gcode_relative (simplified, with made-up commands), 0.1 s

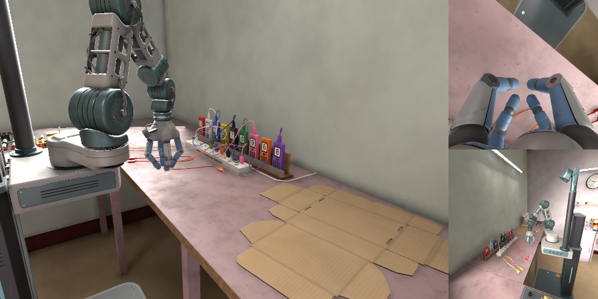R 335 6 57, 0 1 -100, 18 98 1, 28, tips 0 -24 157, 23 0 157, 0 22 157, -22 0 157. Base. Camera -42 -921 416, 54 79 -30, 83 -56 1

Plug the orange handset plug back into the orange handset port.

G91 G1 X5.3 Y-1.5 Z1.5 A0.4 B0.4 C-3.9 S32.3
